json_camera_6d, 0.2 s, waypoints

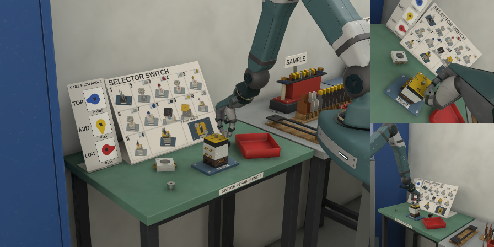R 132 24 1707, 0 94 35, -61 -28 74, 9, tips 14 29 124, 16 62 125, 7 44 73. Base. Camera 757, 0 -93 -36
{"arm": {"position": [0.132, 0.024, 1.707], "rotation": [-0.793, 0.213, -0.570, -0.609, -0.283, 0.741], "gripper": 0.009, "thumb": [0.014, 0.029, 0.124], "index": [0.016, 0.062, 0.125], "middle": [0.007, 0.044, 0.073]}, "base": [0.000, 0.000, 0.000]}

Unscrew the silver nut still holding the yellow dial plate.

{"arm": {"position": [0.132, 0.024, 1.707], "rotation": [-0.793, 0.214, -0.570, -0.609, -0.283, 0.741], "gripper": 0.016, "thumb": [0.014, 0.023, 0.124], "index": [0.016, 0.068, 0.125], "middle": [0.007, 0.044, 0.072]}, "base": [0.000, 0.000, 0.000]}
